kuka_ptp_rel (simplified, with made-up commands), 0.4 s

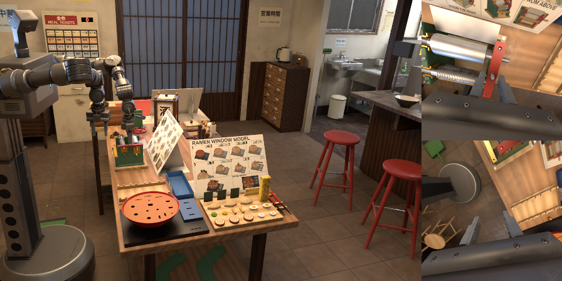R joints 106 17 -110 120 -69 6 102, 430 -120 282, -1 1 -100, 100 0 -1, 49. L joints 94 0 -120 77 -61 10 4, 550 45 174, 0 0 -100, 27 -96 0, 28. Torso joints 866. Base. Camera 886 -1792 941, 7 92 -38, 100 -5 4

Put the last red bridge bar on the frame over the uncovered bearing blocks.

R: PTP_REL {A1 0.00, A2 -0.15, A3 0.01, A4 -0.14, A5 -0.02, A6 0.07, A7 0.02}
L: PTP_REL {A1 2.48, A2 7.99, A3 2.94, A4 3.08, A5 -4.04, A6 0.55, A7 9.72}
L: GRIP(41.4)
